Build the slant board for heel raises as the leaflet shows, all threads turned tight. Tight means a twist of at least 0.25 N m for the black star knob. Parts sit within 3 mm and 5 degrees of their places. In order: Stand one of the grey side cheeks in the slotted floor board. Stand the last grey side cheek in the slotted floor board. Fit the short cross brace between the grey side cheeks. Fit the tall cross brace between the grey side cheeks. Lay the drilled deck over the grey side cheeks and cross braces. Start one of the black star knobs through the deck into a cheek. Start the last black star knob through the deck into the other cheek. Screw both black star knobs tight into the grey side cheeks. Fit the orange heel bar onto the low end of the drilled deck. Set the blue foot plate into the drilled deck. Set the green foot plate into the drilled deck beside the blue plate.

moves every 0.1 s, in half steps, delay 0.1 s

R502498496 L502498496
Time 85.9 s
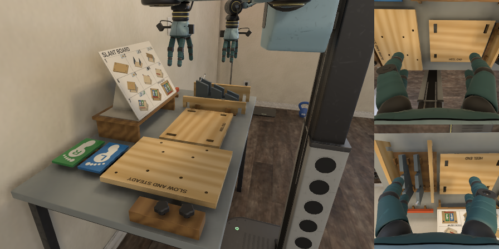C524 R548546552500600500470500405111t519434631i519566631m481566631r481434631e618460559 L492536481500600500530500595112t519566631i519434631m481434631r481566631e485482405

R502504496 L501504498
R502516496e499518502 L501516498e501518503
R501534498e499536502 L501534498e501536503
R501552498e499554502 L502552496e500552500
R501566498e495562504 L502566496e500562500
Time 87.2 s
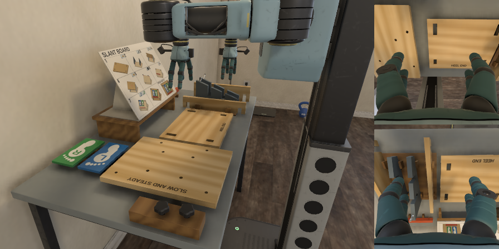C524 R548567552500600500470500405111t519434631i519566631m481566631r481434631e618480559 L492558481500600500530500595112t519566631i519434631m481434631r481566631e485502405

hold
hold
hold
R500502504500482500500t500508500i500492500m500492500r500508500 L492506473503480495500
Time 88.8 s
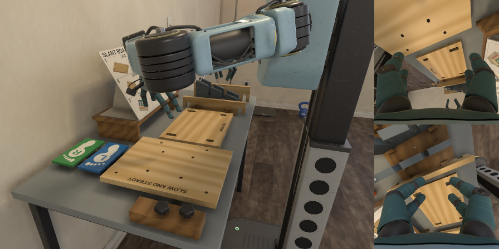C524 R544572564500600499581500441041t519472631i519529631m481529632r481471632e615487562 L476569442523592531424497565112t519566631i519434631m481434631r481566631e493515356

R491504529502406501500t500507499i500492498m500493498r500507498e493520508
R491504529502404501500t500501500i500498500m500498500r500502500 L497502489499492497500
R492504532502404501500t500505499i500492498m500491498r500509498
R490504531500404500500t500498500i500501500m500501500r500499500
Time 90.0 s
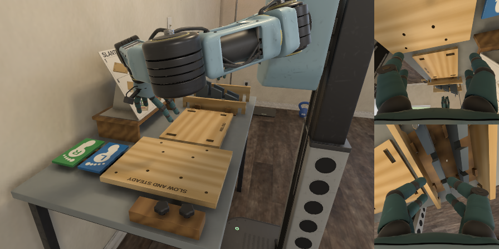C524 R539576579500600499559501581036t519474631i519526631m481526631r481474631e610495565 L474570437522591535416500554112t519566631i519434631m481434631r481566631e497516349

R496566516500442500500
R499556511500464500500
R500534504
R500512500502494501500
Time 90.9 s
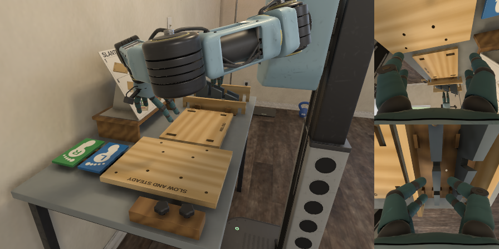C524 R537586582500600500530500595036t519474631i519526631m481526631r481474631e606500567 L474570437522591535416500554112t519566631i519434631m481434631r481566631e497516349

R504496497 L504498497
hold
hold
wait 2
R501524498
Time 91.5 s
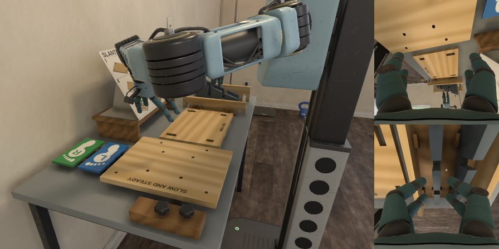C524 R538585582500600500530500595036t519474631i519526631m481526631r481474631e607500567 L474570437522591535416500554112t519566631i519434631m481434631r481566631e497516349

R499550497
R501570498
R501570498
R501550498
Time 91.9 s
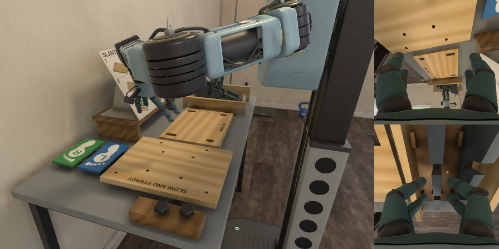C524 R538593582500600499530501595036t519474631i519526631m481526631r481474631e605502568 L474570437522591535416500554112t519566631i519434631m481434631r481566631e497516349

hold
hold
hold
L502500496
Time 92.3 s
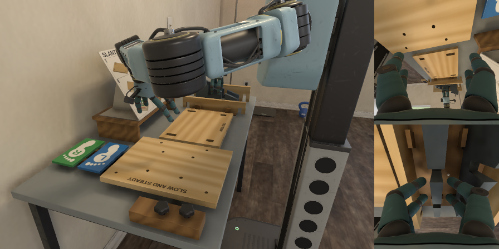C524 R538598581500600499530500595036t519474631i519526631m481526631r481474631e603505568 L474570437522591535416500554112t519566631i519434631m481434631r481566631e497516349

hold
Rt500511500i500488500m500488500r500512500
hold
Rt500502500i500495499m500495499r500505499
Rt500509496i500484494m500484494r500516494
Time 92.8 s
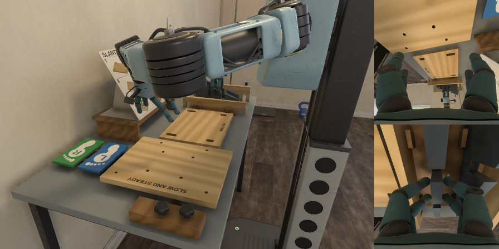C524 R538598581500600500530500595018t519483631i519517631m481517631r481483631e603505568 L475570436522591535416500554112t519566631i519434631m481434631r481566631e497516349

Rt500504499i500493498m500493498r500507498
Rt500513496i500482493m500482493r500518493
Rt500519492i500473486m500472485r500529485
Rt500521490i500468482m500468481r500532481
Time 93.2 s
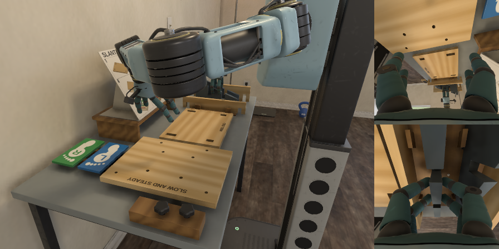C524 R538598581500600500530500595013t519485630i519514630m481514630r481486630e603505568 L475570436522591535416500554112t519566631i519434631m481434631r481566631e497516349

R501480498i500469482m500469482r500531482
R501448498t500518491i500470483m500470483r500530483
R501412498i500472484m500471484r500529484
R502382496t500517492m500472484r500528484
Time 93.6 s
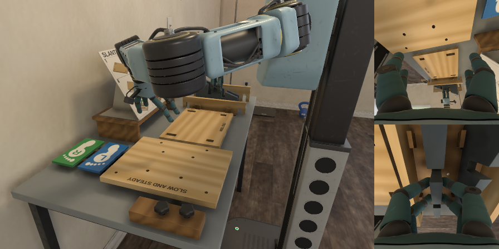C524 R537594582500600500530500595011t519486630i519514630m481514630r481486630e604504568 L474570437522591535416500554112t519566631i519434631m481434631r481566631e497516349

R498374483
R489378457
R476406420i500472485r500528485
R463444381
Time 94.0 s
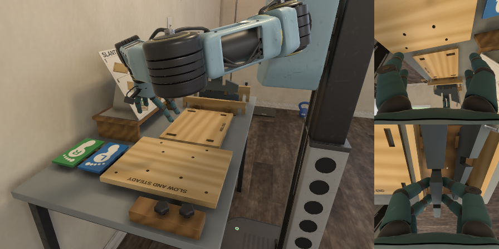C524 R537575578500600500530500595011t519486630i519514630m481514630r481486630e608497566 L475570436522591535416500554112t519566631i519434631m481434631r481566631e497516349

R455478354
R450498338500498500500
R448506334
R447508331e406602512
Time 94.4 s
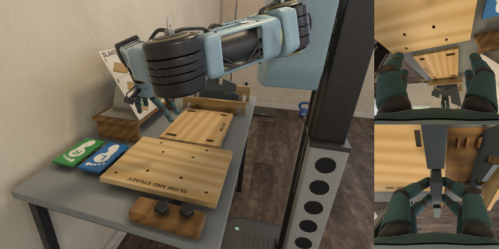C524 R529571557501600500530500596011t519486630i519514630m481514630r481486630e605501568 L474570436522591535416500554112t519566631i519434631m481434631r481566631e497516349

R446508333
R446508333
R449508332
R449508332
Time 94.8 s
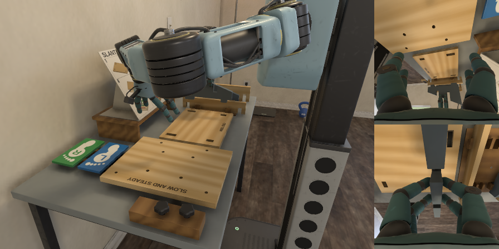C524 R520573530501600500529499596011t519486630i519514630m481514630r481486630e589518569 L474570436522591535416500554112t519566631i519434631m481434631r481566631e497516349

R449508332
R447506331e351564427
R449508332497500501500e350530420
R449508332e355510411
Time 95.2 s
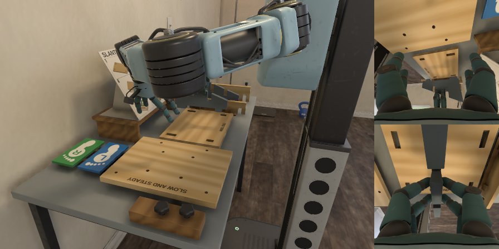C524 R511575504501600501530499596011t519486630i519514630m481514630r481486630e566533560 L474570436522591535416500554112t519566631i519434631m481434631r481566631e497516349

R454524347e375496413
R462548370499500502500e404504417
R473570408
R485584444
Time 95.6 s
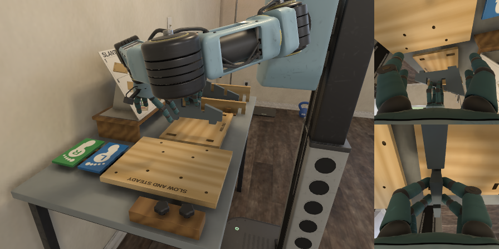C524 R504580481501600501530499596011t519486630i519514630m481514630r481486630e544534547 L474570436522591535416500554112t519566631i519434631m481434631r481566631e497516349

R496572475
R499548493
hold
hold
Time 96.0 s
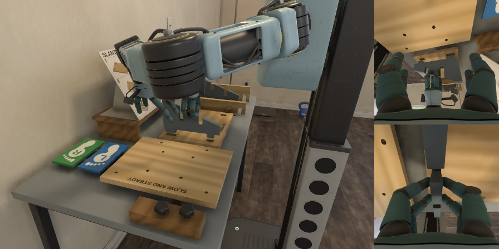C524 R502591475501600500530499596011t519486630i519514630m481514630r481486630e541538541 L474570436522591535416500554112t519566631i519434631m481434631r481566631e497516349

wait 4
R504498502
hold
R504498502
hold
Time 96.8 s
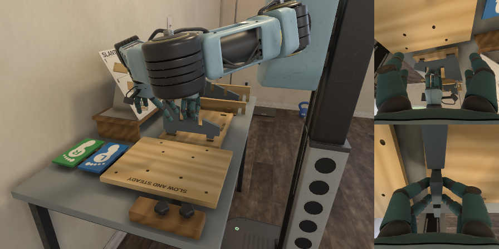C524 R502591476500600500530500596011t519486630i519514630m481514630r481486630e542538541 L474570436522591536416500554112t519566631i519434631m481434631r481566631e497516349

hold
R503506504
R503512504
R501516503
R501514503
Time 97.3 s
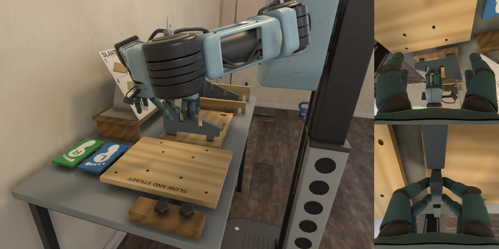C524 R502592476500600500530500596011t519486630i519514630m481514630r481486630e542538541 L474570436522591536416500554112t519566631i519434631m481434631r481566631e497516349

R502514501
R502514501
R502518501
R502522501
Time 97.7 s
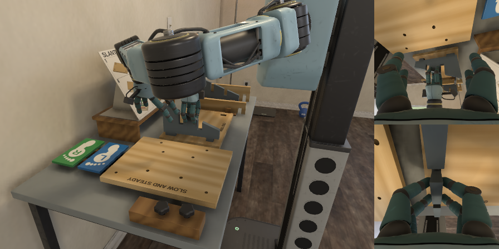C524 R502595476501600500530500596011t519486630i519514630m481514630r481486630e543539541 L474570436522591536416500554112t519566631i519434631m481434631r481566631e497516349

R502522501
R504518502
Rt500516493r500527485
hold
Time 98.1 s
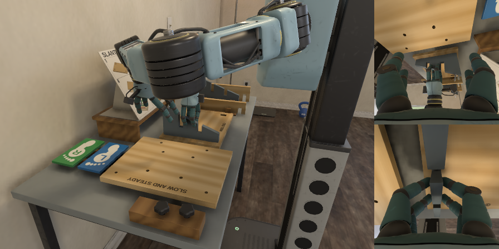C524 R502598476500600500530500595011t519486630i519514630m481514630r481486630e543540541 L474570436522591536416500554112t519566631i519434631m481434631r481566631e497516349

R502504501
R502504501
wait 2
Rt500508497i500485494m500485494r500515494
R504498502t499500500i500501500m500501500r500500501
R504490502t500498500i500502500m500502500r500498500 L502498501
R504476502t500496500i500504500m500504500r500496500
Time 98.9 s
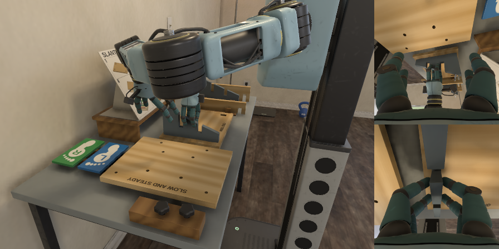C524 R502598476500600500530500596014t518485630i519515630m481515630r481485631e543540541 L474570436522591536416500554112t519566631i519434631m481434631r481566631e497516349

R502442501t500493500i500507500m500507500r500493499
R506414510t500492501i500508500m500507500r500492500
R519410549t500495501i500506500r500494500
R534430596
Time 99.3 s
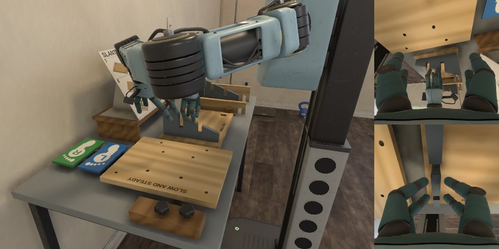C524 R502590477500600500530500596029t518477631i519522631m481522631r481478631e542538542 L474570436522591536416500554112t519566631i519434631m481434631r481566631e497516349

R547454638
R555472661
R560482673
R561486675
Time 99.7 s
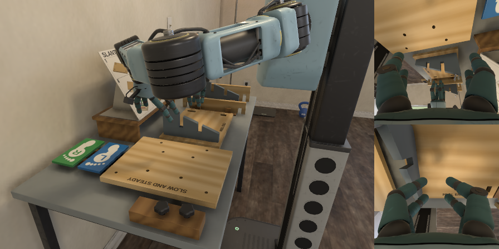C524 R509582497500600499530501596032t518476631i519524631m481524631r481476631e554531555 L474570436522591536416500554112t519566631i519434631m481434631r481566631e497516349

R562486674
R560486673
R560486673503500499500
R557486673
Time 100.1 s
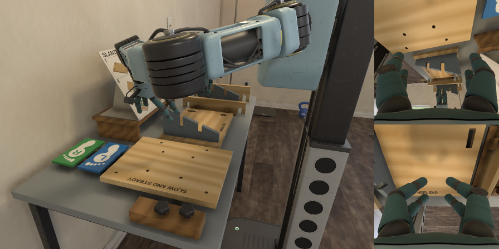C524 R518580525500600499530501596032t518476631i519524631m481524631r481476631e578521568 L474570436522591536416500554112t519566631i519434631m481434631r481566631e497516349

R560486673
R558486672
R558486672
R558486672
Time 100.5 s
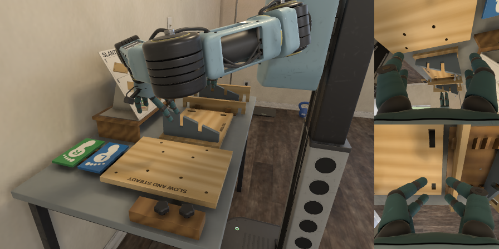C524 R527578552500600499530501596032t518476631i519524631m481524631r481476631e599508569 L475570436522591536416500554112t519566631i519434631m481434631r481566631e497516349

R558486672
R558486669
R557494666
R554508655
